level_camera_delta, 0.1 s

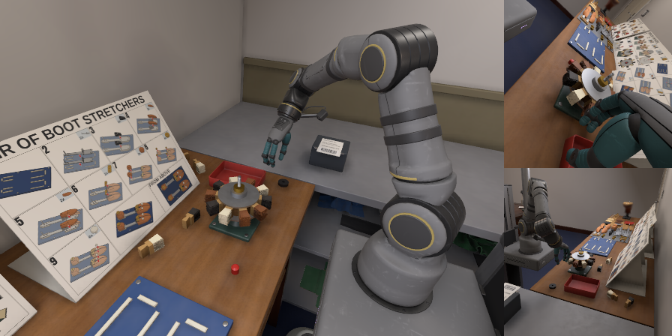R 88 365 637, 0 100 1, -67 1 -74, 32, tips 13 18 104, 20 62 105, 5 62 105. Base. Camera 486, 3 53 85, 100 -6 0

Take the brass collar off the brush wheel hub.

R466463456499506500503t499498500i500501501m500501501 B500500500
